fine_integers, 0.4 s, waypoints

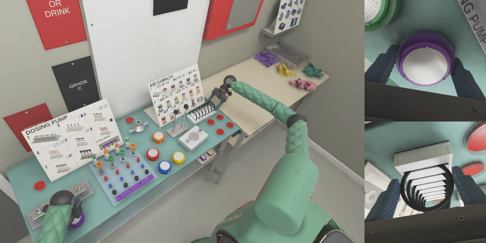R 777 -545 51, 2 57 -82, -100 4 0, 75. L 623 516 22, 0 0 -100, 64 -77 0, 75. Base. Camera 130 460 1152, 44 -49 -75, -64 -76 12
77660,-54505,5108,-18377,19033,5726,7474,62310,51635,2238,29530,10693,-24,7517,0,0,0

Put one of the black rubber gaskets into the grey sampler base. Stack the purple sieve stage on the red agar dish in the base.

76331,-54949,11832,-19533,19396,4850,7100,62750,48823,8824,30379,7986,-28,6800,1,-5,-4
